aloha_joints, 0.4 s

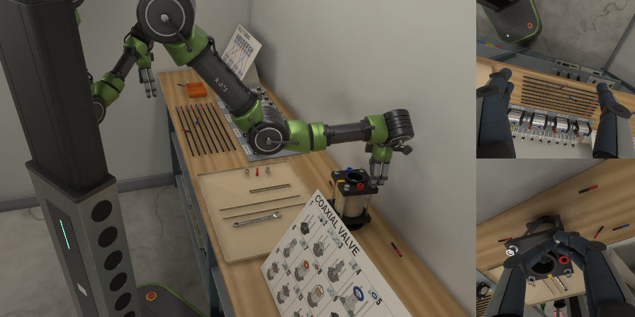R joints 48 31 66 39 -92 98, 520 -603 1049, -1 -1 -100, -80 -60 1, 0, tips 0 -9 145, 12 8 146, -12 8 146. L joints 7 -6 131 -34 -99 -135, 413 320 1136, 0 0 -100, 42 91 0, 126, tips 0 75 145, 12 -74 147, -12 -74 147. Torso joints 830. Base. Camera -518 -900 1780, 65 52 -55, 63 -78 1
[0.118, -0.098, 2.278, -0.586, -1.731, -2.355, 1.00, 0.000, 0.075, 0.145, 0.012, -0.074, 0.147, -0.012, -0.074, 0.147, 0.834, 0.543, 1.149, 0.687, -1.606, 1.712, 0.00, 0.000, -0.009, 0.145, 0.012, 0.008, 0.146, -0.012, 0.008, 0.146, 0.830, 0.000, 0.000, 0.000]

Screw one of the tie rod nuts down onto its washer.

[0.116, -0.096, 2.276, -0.587, -1.731, -2.354, 1.00, 0.000, 0.075, 0.145, 0.012, -0.074, 0.147, -0.012, -0.074, 0.147, 0.799, 0.443, 1.292, 0.518, -1.270, 2.271, 0.01, 0.000, -0.010, 0.145, 0.012, 0.008, 0.146, -0.012, 0.008, 0.146, 0.830, 0.000, 0.000, 0.000]
